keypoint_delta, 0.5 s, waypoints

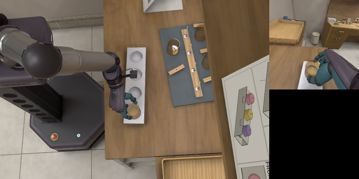R -101 1140 302, 45 88 -14, -30 0 -95, 33, tips 15 14 124, 15 78 125, 7 45 63, -10 42 56, -22 41 51. Base. Camera 2010, -8 94 32, 100 8 0

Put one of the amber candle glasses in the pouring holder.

R500505500501499505498499495t500495500i500504500m500500500r500500500l500500500 B500500500
